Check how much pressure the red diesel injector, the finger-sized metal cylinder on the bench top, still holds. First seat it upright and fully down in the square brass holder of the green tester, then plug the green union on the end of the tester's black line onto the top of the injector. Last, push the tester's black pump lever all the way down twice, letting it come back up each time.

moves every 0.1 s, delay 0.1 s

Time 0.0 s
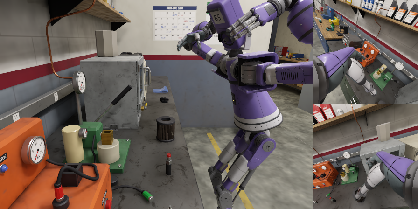C519 R544511533472565429406496533096t515488623i521606624m504606625r487607622e561507627 L565495434430561537544496589096t515512623i521394624m504394625r487393622e644526409

hold
Lm500502500
Li498500500m500519499r500511501
Li496500500m500544485r500542494
Li495500500m501555462r502563467
Lm502540457r503550448
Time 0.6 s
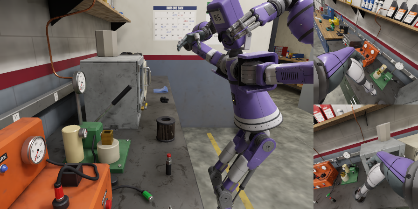C519 R544511533472565429406496533096t515488623i521606624m504606625r487607622e561507627 L565495434430561537544496589085t515512623i518395624m504429617r487424620e644526409

Li498500500m502517470r502522457
Lm501504488r501502478
Lm500501494r500500492
Lm500500495r500500496
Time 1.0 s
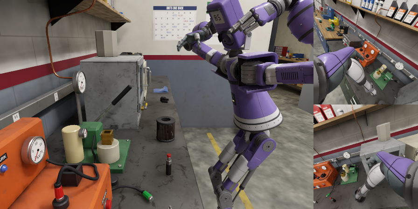C519 R544511533472565429406496533096t515488623i521606624m504606625r487607622e561507627 L565495434430561537544496589071t515512623i515395624m506457579r490460569e644526409

L499500500
L497500500
L493500499499500500500
L489501499498499499500e492496497
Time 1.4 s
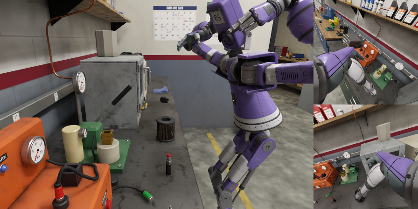C519 R544511533472565429406496533096t515488623i521606624m504606625r487607622e561507627 L565495434430561537544496590072t515512623i515394624m506457574r490460566e643525409

L484501499498499499500e488494496
L479502499498499499500e486493495
L475503499498499499500e483493494
L471505499497499500500e479493494
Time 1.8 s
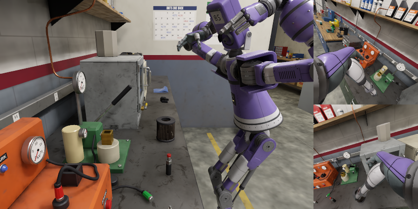C519 R544511533472565429406495533096t515488623i521606624m504606625r487607622e561507627 L557495433431563534543498590072t515512623i515394624m506457574r490460566e639523407

L467507499497499500500e476495493
L465509500497499500500e474496493
L462513500497499500500e472499493
L461516500e470503493
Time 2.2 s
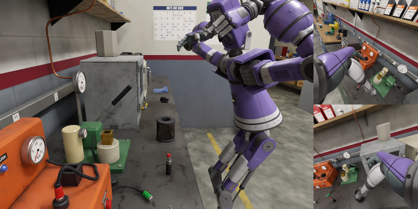C519 R544511533472565429406496533096t515488623i521606624m504606625r487607622e561507627 L542499433431565530542502591072t515512623i515394624m506457574r490460566e629520404

L460519501499500501500e469507493
L459523501e468511494
L460527500500499502500e470515495
L462531500501499502500e471522495
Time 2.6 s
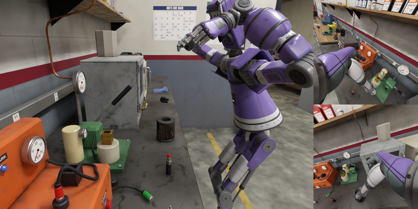C519 R543512533472565429406496533096t515488623i521606624m504606625r487607622e561507627 L525508433430566529542504591072t515512623i515394624m506457574r490460566e616523402

L465534499502498502500e475524496
L468538497503497502500e479529498
Re500500499 L472540495503497503500e483533499
L477543494503496503500e488534501
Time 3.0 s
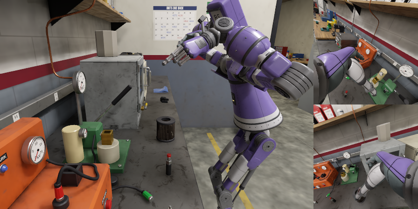C519 R543511533472565429406496533096t515488623i521606624m504606625r487607622e561507627 L510523432427562529539502592072t515512623i515394624m506457574r490460566e605532401

L482545491503495502500e494534502
L488543490503494502500e499534503
L493546487503493501500e504535504
L498545485503492501500e510532505
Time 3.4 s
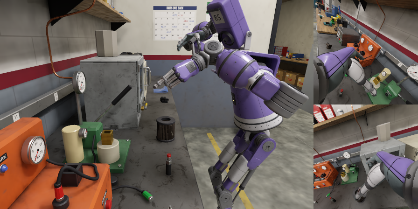C519 R544511533472565429406496533096t515488623i521606624m504606625r487607622e561507627 L503542428423559526531498595072t515512623i515394624m506457574r490460566e602547401

L503543484502492501500e514529506
L507540483501491501500e518526506
L510539482501491501500e521523506
L513535482500491501500e522519507
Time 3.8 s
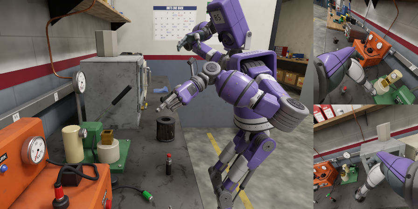C519 R544511533472565429406496533096t515488623i521606624m504606625r487607622e561507627 L504560421420557518519496598072t515512623i515394624m506457574r490460566e607561404

L515531483499492500500e521516507
L516526483499492500500e521512506
L517524484499493499500e520509506
L516519486498494499500e518507506
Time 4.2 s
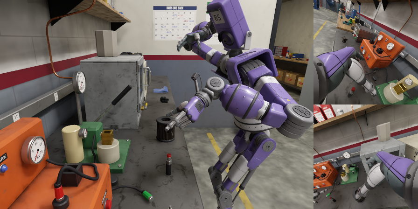C519 R543512533472565429406496533096t515488623i521606624m504606625r487607622e561507627 L511573413418556508508497600072t515512623i515394624m506457574r490460566e617568406

L514515489498495499500e515505505
L511512491499496500500e512503504
L508509494499497500500e509502502
L505505496
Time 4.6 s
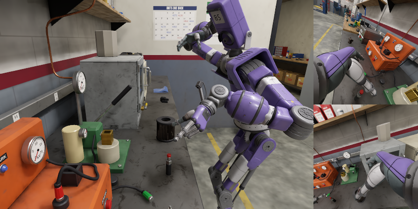C519 R544511533472565429406496533096t515488623i521606624m504606625r487607622e561507627 L516579408418557501501499600072t515512623i515394624m506457574r490460566e624571409

hold
hold
hold
L502505501t500498501i500502501
L503509502t500490503i500509503m500500499r500500499
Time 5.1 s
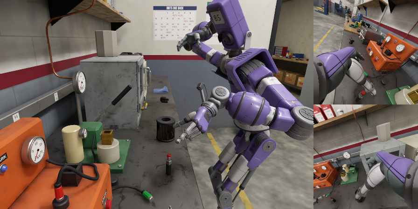C519 R544511533472565429406496533096t515488623i521606624m504606625r487607622e561507627 L517580407418557500500500600072t515512623i515394624m506457574r490460566e626571409

L503510503t500498501i500502501m500499500r500499500
L503510503t500496500i500503500m500500501r500499500
L503511502t500489502i500510502m500500499r500500499
L503511502500499500500t500472504i500526503m500500497r500500497e504501502
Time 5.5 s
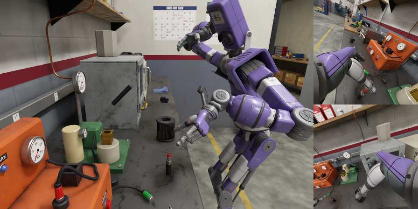C519 R544511533472565429406496533096t515488623i521606624m504606625r487607622e561507627 L518584408418557500500500600064t515508624i515401626m506456574r490459566e628573411

L503510502t500499500i500497499m500501500r500501500
L503510502m500500501
L503511502i500483497m500500502r500500502
L503511503t500502498i500494497
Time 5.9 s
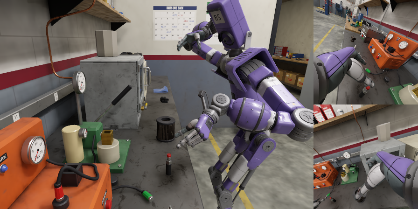C519 R544511533472565429406496533096t515488623i521606624m504606625r487607622e561507627 L520589409418557500499500600048t515498626i516412628m506457574r490460565e629574412

L503510503t500499499i500501498
L503510502t500495499
L503510502t500496500
L503510502t500494500i500504500e504501502
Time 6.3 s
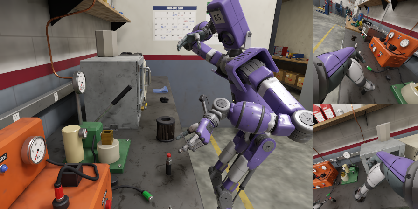C519 R544511533472565429406496533096t515488623i521606624m504606625r487607622e561507627 L521593410418557499499500600051t515500624i516410626m506456574r490460566e631576414

L503510503t500494500
L503510502t500495500i500504500
L503511502t500495500i500504500
L503510502t500496500i500504500
